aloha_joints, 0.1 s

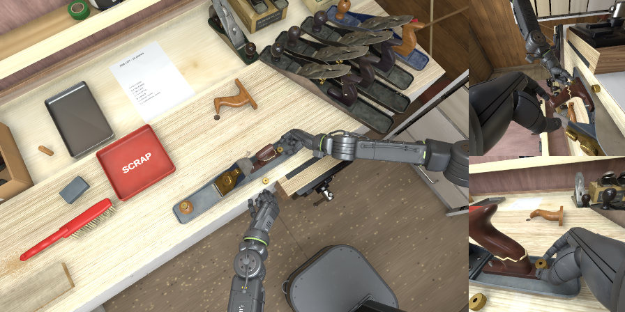R joints 50 22 -72 67 27 -25 93, 651 -14 39, 16 69 -71, 97 -23 0, 7, tips 12 25 104, 13 52 106, 5 37 55, -8 35 49, -18 34 45. L joints 55 60 -83 103 -7 5 17, 559 157 130, 81 -19 -56, 7 97 -24, 22, tips 13 -15 105, 13 -63 105, 6 -37 62, -8 -34 55, -18 -33 50. Torso joints 879. Base. Camera 466 293 968, 26 -17 -95, -59 -81 -1
[0.963, 1.053, -1.450, 1.804, -0.129, 0.084, 0.289, 0.27, 0.013, -0.015, 0.105, 0.013, -0.063, 0.105, 0.006, -0.037, 0.062, -0.008, -0.034, 0.055, -0.018, -0.033, 0.050, 0.876, 0.381, -1.258, 1.178, 0.478, -0.437, 1.615, 0.08, 0.012, 0.025, 0.104, 0.013, 0.052, 0.106, 0.005, 0.037, 0.055, -0.008, 0.035, 0.049, -0.018, 0.034, 0.045, 0.879, 0.000, 0.000, 0.000]

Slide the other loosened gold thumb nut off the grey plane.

[0.962, 1.052, -1.449, 1.802, -0.129, 0.084, 0.288, 0.28, 0.013, -0.016, 0.105, 0.013, -0.063, 0.105, 0.006, -0.037, 0.062, -0.008, -0.034, 0.055, -0.018, -0.033, 0.050, 0.879, 0.434, -1.270, 1.201, 0.522, -0.411, 1.590, 0.00, 0.014, 0.035, 0.102, 0.015, 0.042, 0.102, 0.005, 0.038, 0.054, -0.009, 0.036, 0.048, -0.018, 0.035, 0.044, 0.879, 0.000, 0.000, 0.000]
